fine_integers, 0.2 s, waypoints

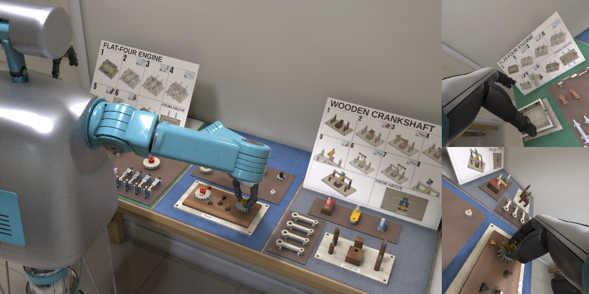R 312 -490 51, 0 -1 -100, -35 -94 0, 10, tips 15 33 124, 21 58 125, 4 59 125. L 441 135 316, 0 0 -100, -100 0 0, 96, tips 15 12 123, 21 -106 124, 4 -106 125. Base. Camera -837 -711 1067, 79 21 -58, 27 -96 3
31209,-48978,5146,30848,-5647,48,1029,1474,3336,12450,2107,5823,12532,389,5908,12529,44094,13518,31647,22218,-22210,2,9600,1522,1199,12310,2116,-10569,12423,409,-10623,12529,0,0,0

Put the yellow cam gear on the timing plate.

31195,-48971,4569,30848,-5639,51,0,1578,4196,12229,2064,5269,12343,408,5610,12418,44099,13519,31646,22217,-22210,3,9600,1522,1199,12310,2116,-10569,12423,410,-10623,12529,1,-26,1
